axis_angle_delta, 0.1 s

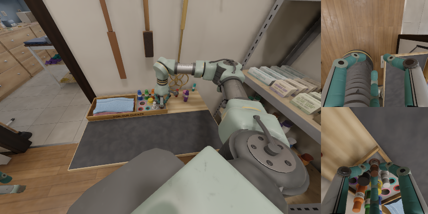R 491 -346 67, 0 0 -100, 14 99 0, 26, tips 0 -21 146, 18 11 147, -18 10 146. L 390 301 145, 18 1 -98, 98 1 18, 48, tips 0 32 147, 27 -16 147, -28 -16 147. Base. Head -36 46. Camera 91 -47 545, 56 -41 -72, -58 -81 0

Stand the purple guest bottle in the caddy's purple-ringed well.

right position: 0.0 0.0 0.3; gripper: 2.8; thumb: 0.0 0.0 0.0; index: 0.0 0.1 0.0; middle: -0.1 0.1 0.0
left position: 0.0 0.0 0.0; rotation: -1.00 -0.04 0.01 0.1; gripper: 4.8; thumb: 0.0 0.0 0.0; index: 0.0 0.0 0.0; middle: 0.1 0.1 0.0
base: 0.0 0.0 0.0
